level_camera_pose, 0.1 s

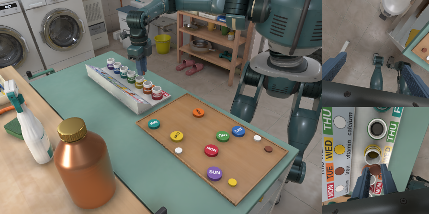R -101 505 889, 0 100 0, 44 0 90, 22. L 516 361 411, 0 100 0, -89 0 45, 110. Base. Camera 596, -3 62 79, 100 5 0
R475626472500600500544500590022 L629590353500600500411500545110 B500500500

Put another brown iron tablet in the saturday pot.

R462626485499600501544500590020
